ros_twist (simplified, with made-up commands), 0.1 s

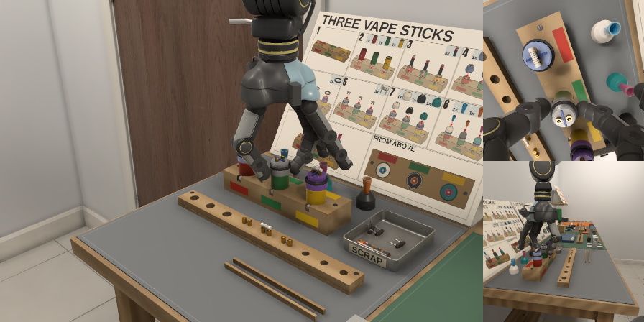R 670 208 75, 1 0 -100, 96 -30 1, 33, tips 0 -29 175, 30 97 175, 0 27 178, -30 104 173. Camera 145 -393 448, 54 73 -42, 79 -61 -3

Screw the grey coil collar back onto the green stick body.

twist: {linear: {x: 0.000, y: 0.000, z: 0.000}, angular: {x: -0.01, y: -0.01, z: 1.65}}
gripper: {position: 0.039}
thumb: {thumb_x: 0.000, thumb_y: 0.012, thumb_z: 0.005}
index: {index_x: 0.000, index_y: 0.118, index_z: -0.081}
middle: {middle_x: 0.000, middle_y: -0.013, middle_z: 0.005}
ring: {ring_x: 0.000, ring_y: 0.080, ring_z: -0.065}
